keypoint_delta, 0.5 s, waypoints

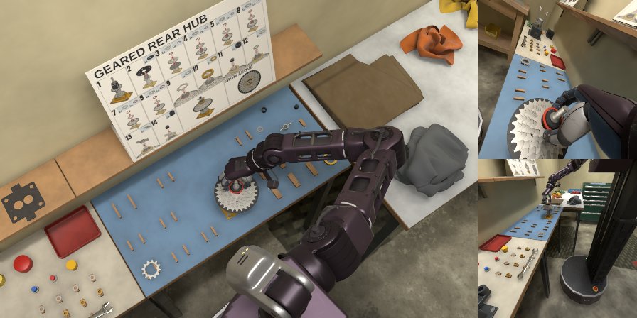R -15 1325 497, -3 99 -13, -100 -3 0, 37, tips 12 14 104, 20 64 106, 5 64 105, -8 35 51, -18 34 46. Base. Camera 2256, -1 92 40, 100 1 0

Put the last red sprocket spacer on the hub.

R499505497488499502517500502t500504500i499498500m500497499r500500500l500499500 B500500500
